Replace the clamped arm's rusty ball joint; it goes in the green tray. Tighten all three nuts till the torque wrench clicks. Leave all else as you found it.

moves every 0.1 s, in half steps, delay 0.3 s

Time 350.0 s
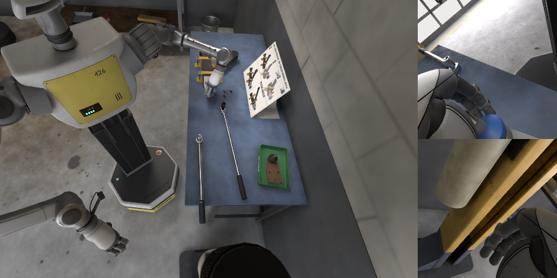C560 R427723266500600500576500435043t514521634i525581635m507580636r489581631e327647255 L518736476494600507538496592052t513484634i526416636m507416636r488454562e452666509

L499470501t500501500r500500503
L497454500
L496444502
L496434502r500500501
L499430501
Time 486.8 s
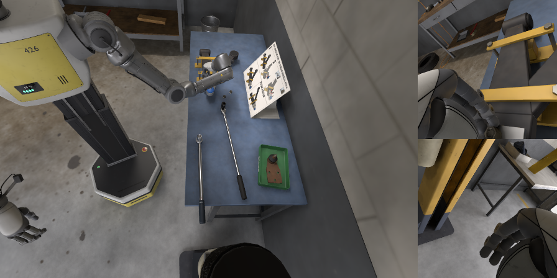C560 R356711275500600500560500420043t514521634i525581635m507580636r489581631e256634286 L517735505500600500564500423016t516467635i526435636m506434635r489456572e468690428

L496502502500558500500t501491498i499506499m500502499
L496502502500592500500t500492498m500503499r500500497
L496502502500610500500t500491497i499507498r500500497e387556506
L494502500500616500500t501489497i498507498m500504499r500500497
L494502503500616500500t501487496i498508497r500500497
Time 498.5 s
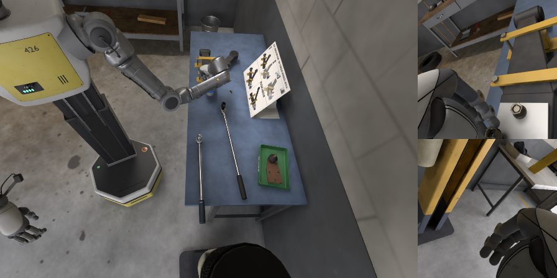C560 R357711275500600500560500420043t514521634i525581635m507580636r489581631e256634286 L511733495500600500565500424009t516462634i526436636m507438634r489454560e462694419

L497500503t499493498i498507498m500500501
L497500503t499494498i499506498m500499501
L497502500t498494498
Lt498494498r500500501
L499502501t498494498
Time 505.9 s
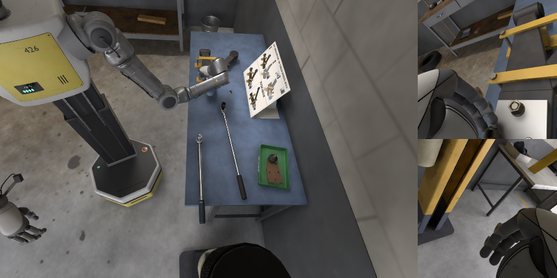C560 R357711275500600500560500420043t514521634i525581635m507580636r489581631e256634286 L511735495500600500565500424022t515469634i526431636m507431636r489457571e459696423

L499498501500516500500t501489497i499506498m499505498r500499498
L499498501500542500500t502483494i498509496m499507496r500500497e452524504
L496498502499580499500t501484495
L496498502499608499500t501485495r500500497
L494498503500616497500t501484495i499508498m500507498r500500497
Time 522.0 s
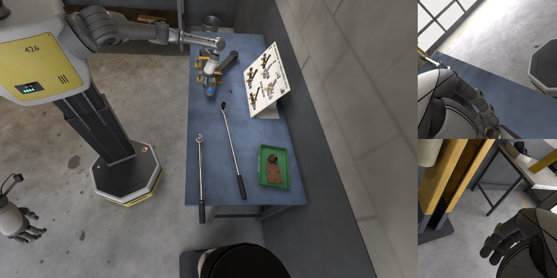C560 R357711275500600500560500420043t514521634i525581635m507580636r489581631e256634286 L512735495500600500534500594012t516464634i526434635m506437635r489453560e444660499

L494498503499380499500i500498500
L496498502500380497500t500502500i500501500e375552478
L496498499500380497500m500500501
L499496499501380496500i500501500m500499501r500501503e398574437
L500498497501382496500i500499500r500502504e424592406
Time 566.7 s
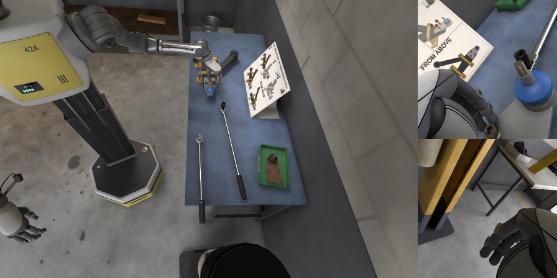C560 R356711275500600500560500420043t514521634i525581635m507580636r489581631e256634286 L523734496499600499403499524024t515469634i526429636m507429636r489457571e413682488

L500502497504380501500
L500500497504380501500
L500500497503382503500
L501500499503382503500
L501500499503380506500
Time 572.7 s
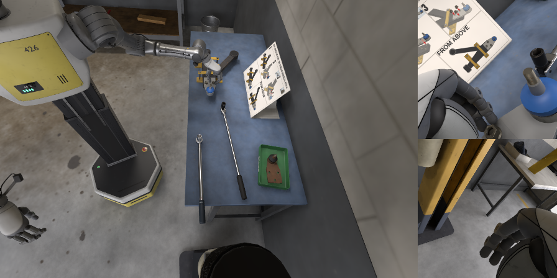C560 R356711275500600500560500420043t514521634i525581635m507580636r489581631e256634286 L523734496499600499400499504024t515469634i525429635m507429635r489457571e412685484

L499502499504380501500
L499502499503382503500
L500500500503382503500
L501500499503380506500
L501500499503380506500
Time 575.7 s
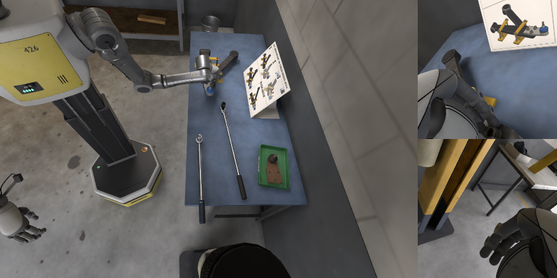C560 R356711275500600500560500420043t514521634i525581635m507580636r489581631e256634286 L523735495498600501425500434008t517462633i526436635m507439634r489456565e418698463

L499498501494618500500t500489496i498508497m500504498e511376640
L497498503494618500500t500490497m500503499r500499499e547380613
L497500503496618502500t499490497r500499499
L497498500497618500500t499490497i499510497
L497498500497618500500t499489497e618450509
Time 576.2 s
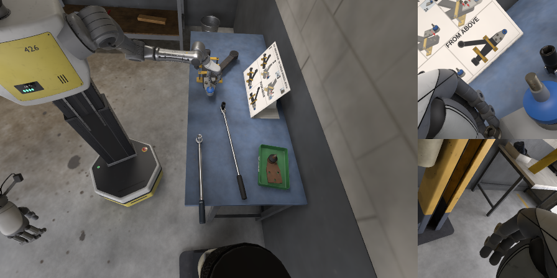C560 R356711275500600500560500420043t514521634i525581635m507580636r489581631e256634286 L523735496499600502405499532009t517462634i526435636m507438635r489455561e416672497

L497498500496618502500t499489496m500504498
L497498500497618503500t499489497
L497498500500618503500t499489497
L497496500500610503500t499489497i498508497m500503499
L496496502500572503500t499489496
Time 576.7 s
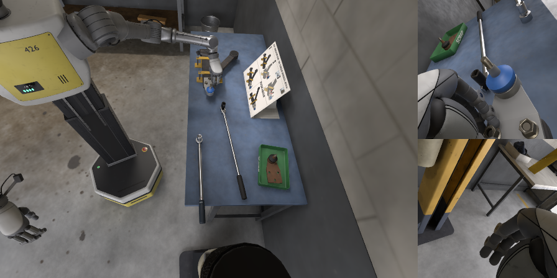C560 R357711275500600500560500420043t514521634i525581635m507580636r489581631e256634286 L523735496501600500480500598009t516463634i526436636m507439635r489454560e445658499

Lt499489496
L494496503t499493498i499506498m500500501
Lt499491498i498507498m500501500
Lt499492498i499506498
Lt500497499i500502499m500501499
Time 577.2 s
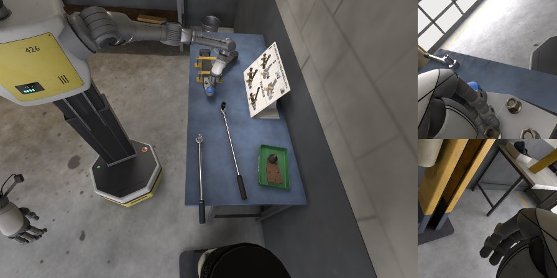C560 R357711275500600500560500420043t514521634i525581635m507580636r489581631e256634286 L524735495500600499542500591009t516463634i526436635m507439635r489454560e462654492

L497498503501496501500t500500499i501500500
L497498503500488500500i500499500m500500499
L496498502501474499500t500501500m500499500
L496498502501438499500t500501500i499499500
L494498503500402500500t500503500i500497500m500497500
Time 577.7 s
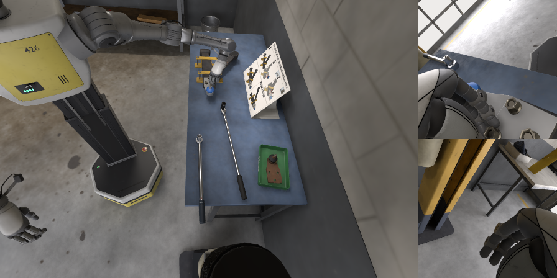C560 R357711275500600500560500420043t514521634i525581635m507580636r489581631e256634286 L524735495499600500540500592012t516464634i526435636m507437635r489454560e461655492

L494498503499384499500t499505500i500495500m500493500r500501503
L497496503500380497500t499504500m500493499r500502506
L499496501500378497500t500502501i500497500m500494500r501503507
L499498501500378497500i500498500r500502507
L499496499500380494500m500500501r500501505e385554482
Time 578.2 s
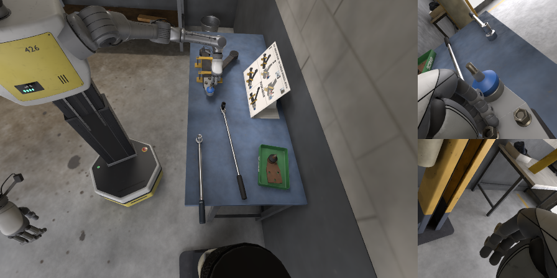C560 R356711275500600500560500420043t514521634i525581635m507580636r489581631e256634286 L523736496498600501473499596021t515469634i526431635m507431635r489454562e437660501

L500496497500380494500m500502500r500500504
L503496494501380493500e433614404
L504496496501380493500m500502500
L501496496501380496500m500501500
L501496499503380497500
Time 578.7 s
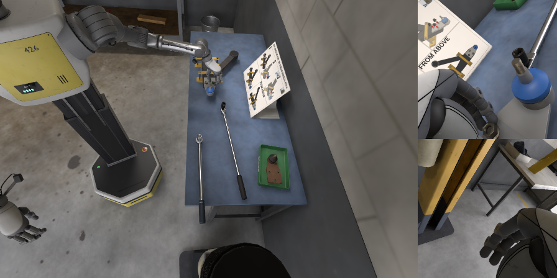C560 R356711275500600500560500420043t514521634i525581635m507580636r489581631e256634286 L522735496497600500403497524025t515470635i526429635m507428635r489457571e413677493

L501496499504380498500
L503496497504380498500
L501498499503380500500
L503498500503380500500
L501496501504380501500
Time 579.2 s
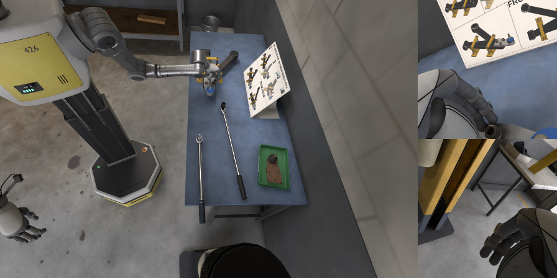C560 R356711275500600500560500420043t514521634i525581635m507580636r489581631e256634286 L522735495500600499430499429024t515469635i526429635m507430635r489457571e422700459

L503496503504378501500
L503496503503380503500e633458452
L501498501501388501500
L500496503501426501500
L499496501501468501500
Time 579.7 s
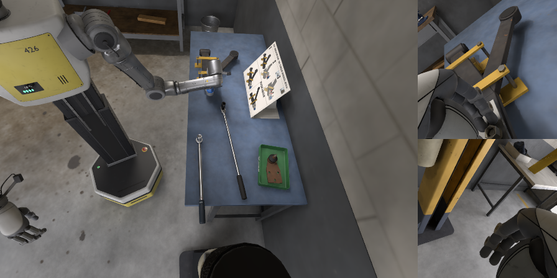C560 R356711275500600500560500420043t514521634i525581635m507580636r489581631e256634286 L523735495501600499527499404023t515469635i526429635m507430635r489457571e452697438

hold
hold
hold
hold
L500498503
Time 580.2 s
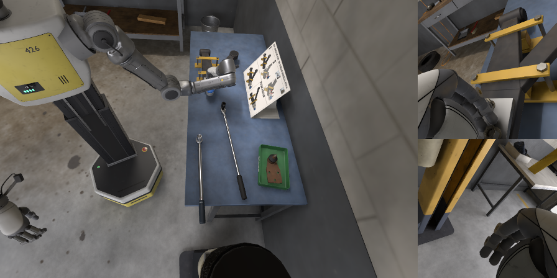C560 R357711275500600500560500420043t514521634i525581635m507580636r489581631e256634286 L523735495500600499565500424024t515469635i526429635m507430635r489457571e462692436

hold
L499498504
hold
hold
hold
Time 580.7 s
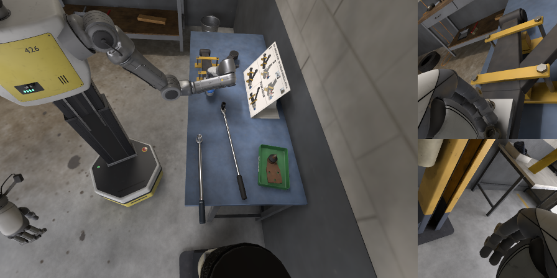C560 R357711275500600500560500420043t514521634i525581635m507580636r489581631e256634286 L523735495500600500565500424024t515469635i526429635m507430635r489457571e463692436

Lt501495500i500503500m500503500
L497498500500502500500t501494500i500505500m500505500
L497498500500504500500t501494500
L497498500501504499500t501495500i500505500m500505500
L499498501501512499500t500497499i500501500m500501500
L497500503500526500500t501490497i499503499m500503499r500500498
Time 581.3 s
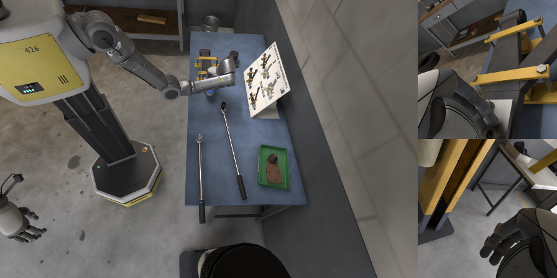C560 R357711275500600500560500420043t514521634i525581635m507580636r489581631e256634286 L523735495500600500564500423015t516465635i526433635m507434635r489457571e462692436

L496500502500560500500t501490496r500500497
L496498502500594500500t501490497i499503499r500500497
L494498503500614500500t501489496i499504498m500503498r500500497e376540548
L496498504499618499500t501486496i499506498m499505498r500500497
L496498504499618499500t501483494i499507497m499506497r500500497
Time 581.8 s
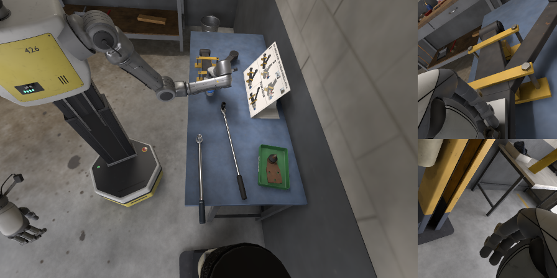C560 R357711275500600500560500420043t514521634i525581635m507580636r489581631e256634286 L523735495499600500529500404011t516463634i525435635m507436635r489457569e450698439

L496498504499618499500t502480493i499509497m499507497r500500497e383494593
L496498504497618497500t501479492r500499497
L497498506497620497500t501479492i498509497m500507497r500499497
L497496506497620497500t501480493r500499497
L499496507497618497500t501481493r500499498
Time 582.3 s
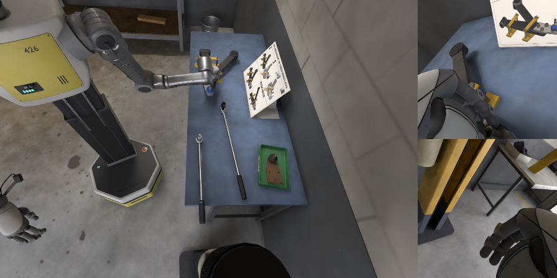C560 R356711275500600500560500420043t514521634i525581635m507580636r489581631e256634286 L523736495498600501432499426008t517461634i526436634m506437634r489457564e421699459

L499498507497618497500t501481493
L500498506496618499500t500482494r500498499e516366641
L499498507497618500500t500483494e553370613
L502498507497618500500t500484494m501507497
L503498506497618500500t499485494i499508497e607430532
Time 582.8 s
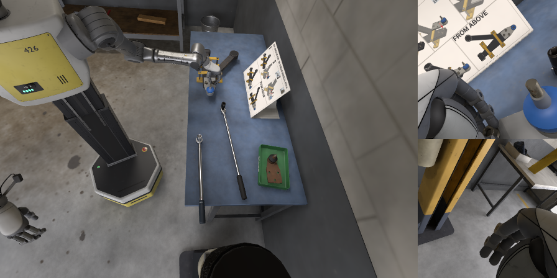C560 R356711275500600500560500420043t514521634i525581635m507580636r489581631e256634286 L523736495499600502402499522008t517461634i525436634m506437634r489455561e413675494

L503498503496618502500t499486495
L501498501496618502500t499486495m500507497
L501498501497618500500t499485495
L500498500499620501500t499484494
L501496499500612503500t499484494i498509497m500508496
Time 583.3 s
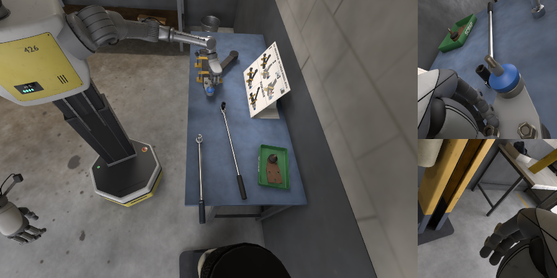C560 R357711275500600500560500420043t514521634i525581635m507580636r489581631e256634286 L523736496500600501469499595008t517460633i526436634m507436634r489454560e439658502

L500496500500572503500t499484494
L499496499500530503500t499484494
Lt498484494
Lt498487495i498507498m500507497
Lt498489496i498506498m500505498
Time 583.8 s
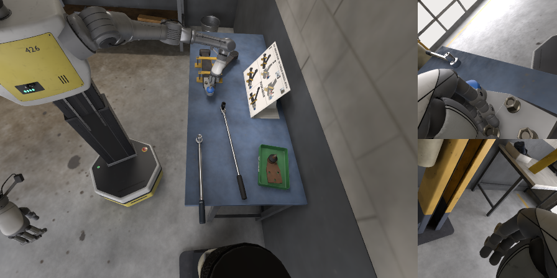C560 R357711275500600500560500420043t514521634i525581635m507580636r489581631e256634286 L524736496500600500541500591008t517460633i526436634m506437634r489454560e462654492

L497496500500498500500t499496499i499502499m500502499
L497496500500496500500t500499500i501500500m500499500
L497496500500488500500t500501500i500499500
L497498500500476500500i500499500m500499500
L496498502501440499500m500499500
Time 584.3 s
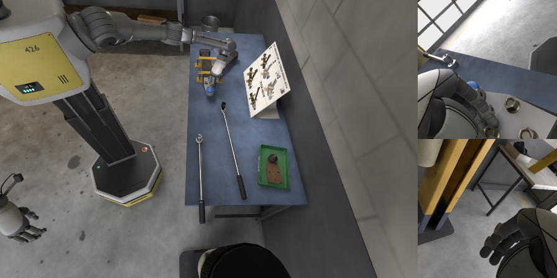C560 R357711275500600500560500420043t514521634i525581635m507580636r489581631e256634286 L524736496500600500540500591010t517462634i526435635m506436634r489454560e462654492

L496500502501406499500t500502500i500497500m500497500
L493498504499386499500t500503500i500497500m500497500
L493498502497382497500i500497500
L493498502500380497500t500502499i500500499
L496498502500380497500t500503500i500501500m500499500r500501503
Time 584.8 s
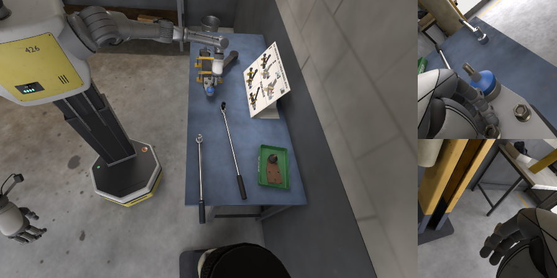C560 R357711275500600500560500420043t514521634i525581635m507580636r489581631e256634286 L524736496499600501482499598016t516465634i526432635m506433634r489454560e444657500

L496498499500384497500r500502505
L498498496500386494500e405574458
L500498494500386494500
L500500494501382496500i499500500e458634375
L500500497503380497500i499499500m500499500r500501503
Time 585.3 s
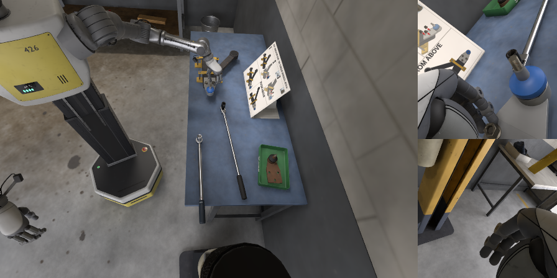C560 R356711275500600500560500420043t514521634i525581635m507580636r489581631e256634286 L523735496498600500406498535021t516468634i526431635m506431634r489455565e416667501

L500502497504380498500
L500502497504382501500m501499501r500501504
L500502497503382503500i500499501m501499501r500500503
L499502499503380503500
L499502499503380503500t500501500r500500502
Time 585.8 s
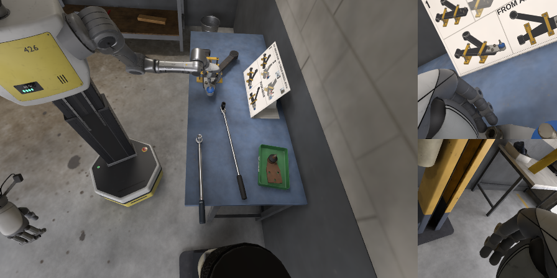C560 R356711275500600500560500420043t514521634i525581635m507580636r489581631e256634286 L523735496501600498422499437022t515468634i525431635m506430635r489457568e416695468

L500500497504382504500e623500416
L501500499504382504500
L501500501502380504500
L500500500502386504500
L497500497502422504500
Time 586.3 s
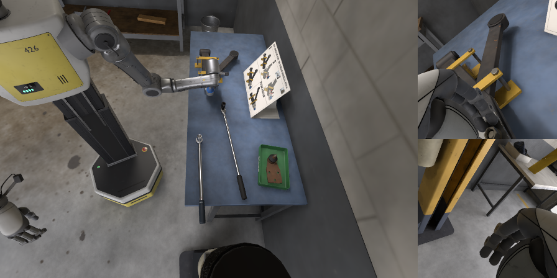C560 R356711275500600500560500420043t514521634i525581635m507580636r489581631e256634286 L523735495502600499515499401023t515469634i525430636m507430635r489457571e444699444

hold
hold
L497498500499500501500
Li500499499
hold
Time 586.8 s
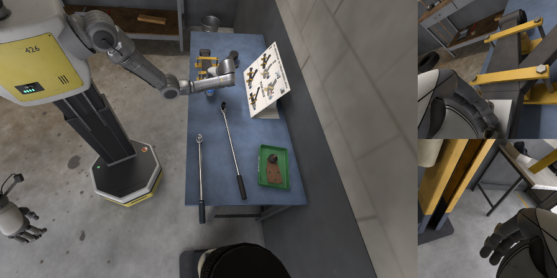C560 R357711275500600500560500420043t514521634i525581635m507580636r489581631e256634286 L523735495500600500565500424023t515469634i525430636m507430635r489457571e461692438

Li500502500m500501500
Lt501496500i500503500m500505500
L497498500500502500500
Li500505500m500505500
L499498501500504500500t500497501m500504500
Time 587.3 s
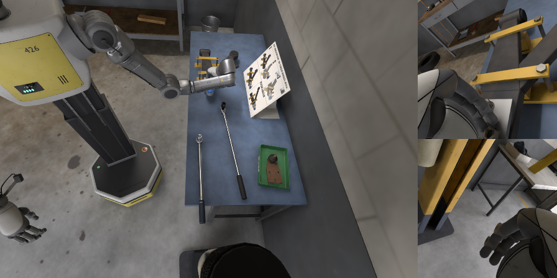C560 R357711275500600500560500420043t514521634i525581635m507580636r489581631e256634286 L523736495500600500565500424021t515469634i525431635m507431635r489457571e462692438

L499498501500512500500i500504501
L499498501500524500500t501497501i500503500m500501500
L497498500500556497500t500495498i500503499m499503498e435530519
L496500502499590499500t501486495i499507497m499508496r500500497
L496500502500612500500t501485494i498507497m499510495
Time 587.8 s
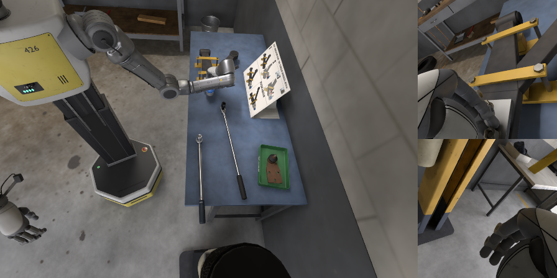C560 R357711275500600500560500420043t514521634i525581635m507580636r489581631e256634286 L523735495499600500557500418013t516465635i526435636m507436636r489457571e459694438

L494498503500618500500t501485495m500510496r500500497
L494498503500620497500t501485495i499506498r500500497e374510579
L494498503497618497500t501484494m500510496r500500497
L493498504499618499500t501484494r500500497
L495498506499618499500t501484495r500500497e407448622
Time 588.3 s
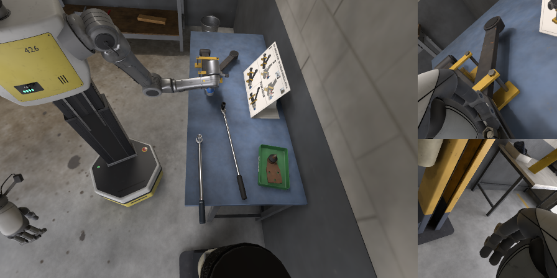C560 R356711275500600500560500420043t514521634i525581635m507580636r489581631e256634286 L523736495499600501469500405009t516463634i525438635m507437635r489457568e431701451

L496498504497618497500t501485495r500499497
L497498506496618499500t500485495r500499497
L497498506496618499500t500486495m499509496
L496498507496618499500t500486496i499505499m500508497r500499498e518360638
L497500509496616499500t500486496m500509497e553364610
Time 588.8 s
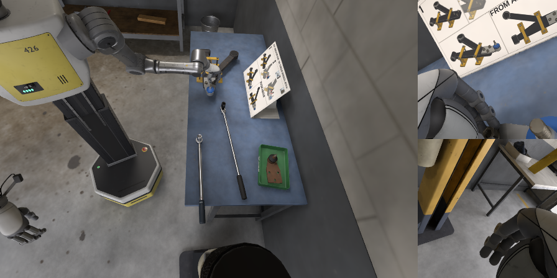C560 R356711275500600500560500420043t514521634i525581635m507580636r489581631e256634286 L523736495499600501402499478009t516463634i526438635m507437635r489456563e412686482

L497500509497612500500t500486496m500508497r500499499e581394571
L499500507499614501500t500488496i499504498r499498499e601434529
L500500506499616501500t500490496m499508497
L502500504496618502500t499491497i499504498m500507497
L502500504497618503500t499491497
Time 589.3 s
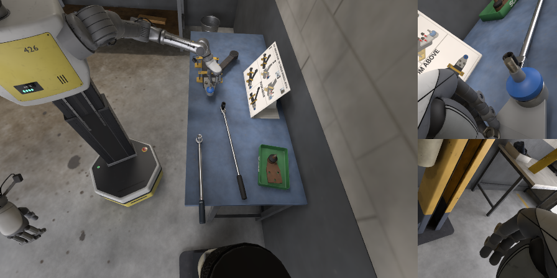C560 R356711275500600500560500420043t514521634i525581635m507580636r489581631e256635286 L523736495500600502431499572009t516462634i526438635m507436636r489454561e426658505

L503500503499620501500t499487496i499506498m500510496
L503498503500616503500t500485495i499507498
L501498501500582503500t500485495m499511496
Lt500485495
L500498503501508501500t499485495i498506498m500510496
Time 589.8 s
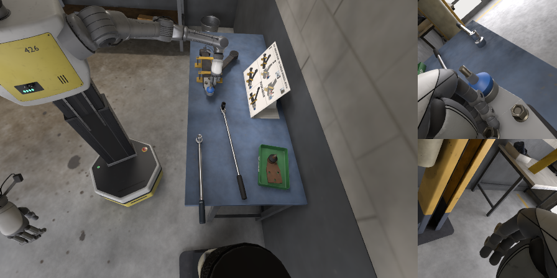C560 R356711275500600500560500420043t514521634i525581635m507580636r489581631e256635286 L523736496501600500526500596009t517462633i526438635m507436635r488453560e457653496

Lt499486495
Lt499489496i499505498m500508497
Lt500495499i500502500m500503499
L501498501500498500500t500500499i501500500m499500500
L501498501500490500500t500501500i500499500m499499500
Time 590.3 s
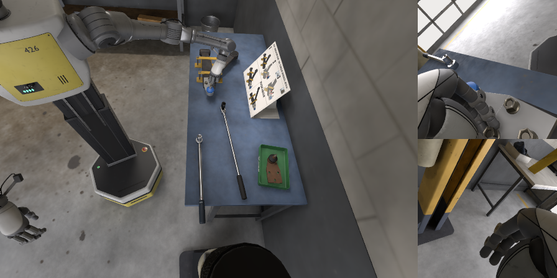C560 R356711275500600500560500420043t514521634i525581635m507580636r489581631e256635286 L523736496500600500541500591009t516462634i526438635m507436635r488453560e462653493

L499498501500478500500
L499500501500446500500t500501500i499499500m500499500
L497500503500410500500t500502500i500498500m500498500
L496500504500388500500t499505500i500494500m500494500r500501502e379514553
L496500504501382499500t499506500i500492500m501493500r501503506
L497500503500380497500t499503501i499492500m501494500r501503507
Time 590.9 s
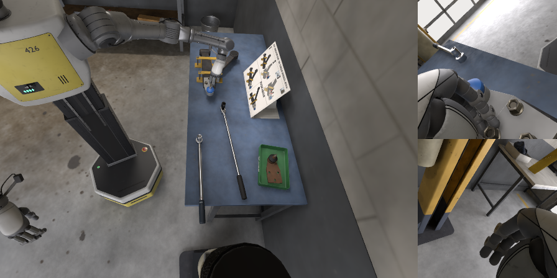C560 R357711275500600500560500420043t514521634i525581635m507580636r489581631e256634286 L523736496499600500516500599013t516464634i526436635m506434635r488453560e452654498

L496500502500380497500m501496500r501502507e372528517
L497500500500382497500r500501505e382558485
L497500497500386494500t500497499i500499500m501500500r500500504e397590452
L500500494500386494500t501493498i500503500m500504499r500500501
L501500496501384496500t501490498i500505500m499505499r500500497e453634381
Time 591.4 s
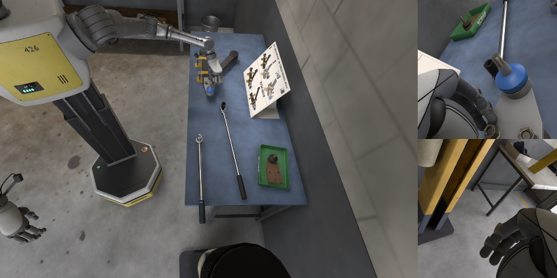C560 R356711275500600500560500420043t514521634i525581635m507580636r489581631e256634286 L523736496497600501424497565026t515469634i525427635m507427635r490456568e422660505

L501500499503380497500t501490498i499506499m499506499
L500502497503378500500t499506501i500500501m500499501r500500499
L501502499503380500500m500498501r500500503
L501502499504380501500t498509501r500500504
L500502500503380503500t499503501
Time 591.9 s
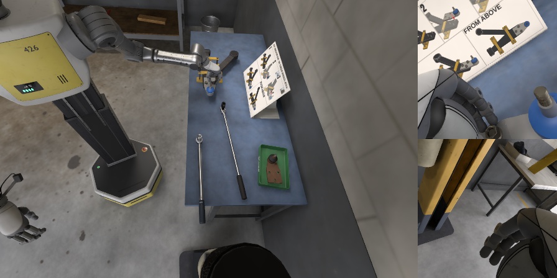C560 R356711275500600500560500420043t514521634i525581635m507580636r489581631e256634286 L523735496500600498405499469015t516463633i525432635m506432634r489457568e413690477

L501500499503380503500
L500502500504380504500t500498500i500501499e620504413
L500500500504380504500
L499500501502380504500
L499500499500382503500i500499500
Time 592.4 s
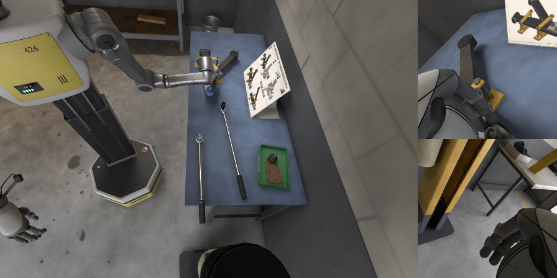C560 R356711275500600500560500420043t514521634i525581635m507580636r489581631e256634286 L523735495502600498479499402025t515470635i526430636m506430635r489457571e436701448

L499502499502414504500m500499501
L499500499502458504500
hold
hold
Lt500499500m500501500
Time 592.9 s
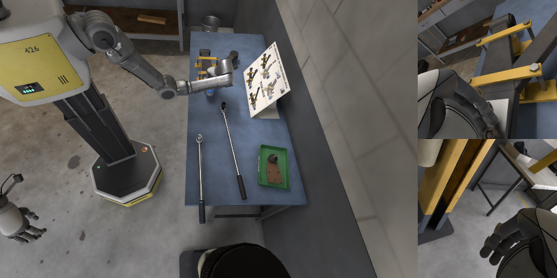C560 R357711275500600500560500420043t514521634i525581635m507580636r489581631e256634286 L524736495501600500563500423023t515469634i526430635m507430635r489457571e461693438

L499500501500502500500t501496500i500503500m500504500
Lt501495500i500504500m500505500
L499500501500504500500t501495500i500504500m500505500
L497500500500512500500t501495500i500504500m500505500
L497500500500526500500t501495500i500504500m500503500
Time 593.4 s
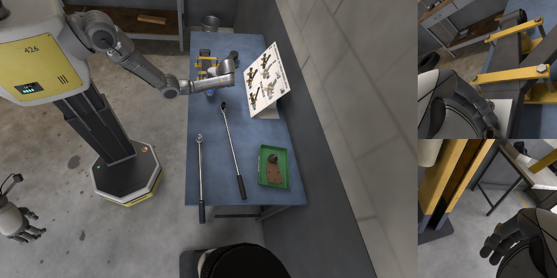C560 R356711275500600500560500420043t514521634i525581635m507580636r489581631e256634286 L523736495500600500564500423020t515468634i526431635m507432635r489457571e461693438

L496500502500560500500t500495499i500501500m500503499e433530522
L494500503500594500500t501485495i499505498m500507496r500500497
L493502502500614500500t502479492i498507497m499510495
L494500503500620500500t502482494i499506498m499508496r500500497
L493500504500620500500t501485494i499504498r500500497e377506582
